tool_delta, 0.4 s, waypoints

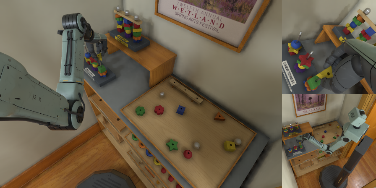R -231 503 701, 0 100 0, 31 0 95, 24, tips 20 32 148, 31 74 150, 8 77 149, -14 51 68. Base. Camera 678, 0 76 64, 100 0 0

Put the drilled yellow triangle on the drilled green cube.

R500500549500500500485t502515496i499490496m500494498r500500500 B500500500
